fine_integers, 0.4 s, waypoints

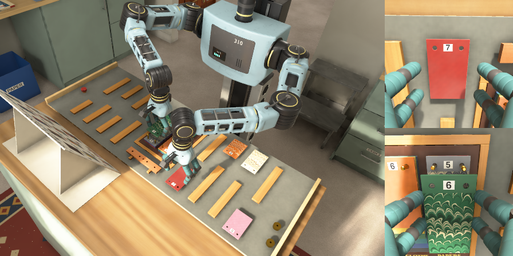R 479 -35 72, -1 0 -100, 0 -100 0, 53, tips 18 -34 131, 19 35 131, -19 35 131, -19 -34 131. L 577 146 59, 0 0 -100, 1 -100 0, 63, tips 19 40 131, 19 -39 131, -19 -39 131, -19 39 131. Base. Camera 1044 506 862, -57 -40 -71, -63 78 6
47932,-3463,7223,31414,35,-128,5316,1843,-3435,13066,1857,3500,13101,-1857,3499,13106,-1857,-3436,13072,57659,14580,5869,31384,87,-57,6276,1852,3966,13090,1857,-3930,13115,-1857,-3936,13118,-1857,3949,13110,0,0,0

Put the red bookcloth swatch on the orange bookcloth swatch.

48106,-3322,7047,31445,30,-21,3871,1843,-2679,12980,1857,2140,12905,-1857,2142,12912,-1857,-2145,12880,57635,14563,5882,31385,89,-60,6329,1852,3987,13090,1857,-3967,13116,-1857,-3970,13119,-1857,3984,13110,-6,-3,-1
